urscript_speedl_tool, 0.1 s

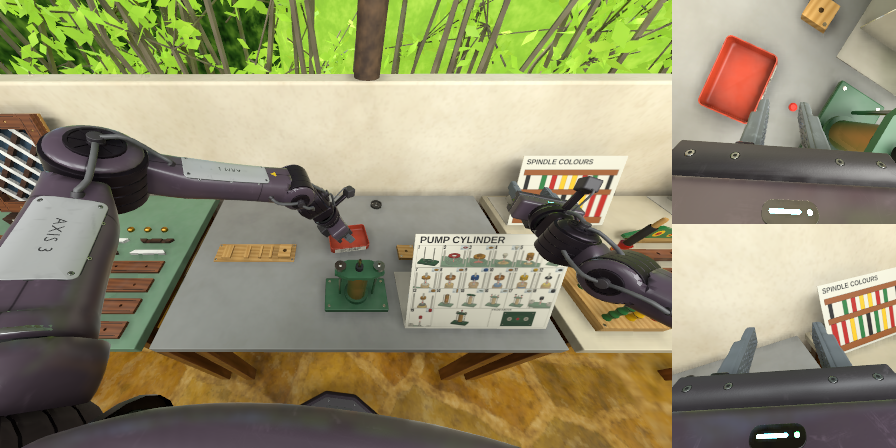R 478 354 436, 34 17 93, 94 0 -34, 61. L 35 545 450, 44 87 23, 47 0 -89, 32. Base. Camera 711, 0 74 67, 100 0 0

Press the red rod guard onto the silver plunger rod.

speedl(in_tool([0.000, 0.000, 0.000, 0.00, 0.00, 0.00]), a=5) # right
rq_move(113) # right
speedl(in_tool([-0.096, 0.021, 0.206, -0.49, -0.05, 0.86]), a=5) # left
rq_move(181) # left
set_base([0.000, 0.000, 0.00])
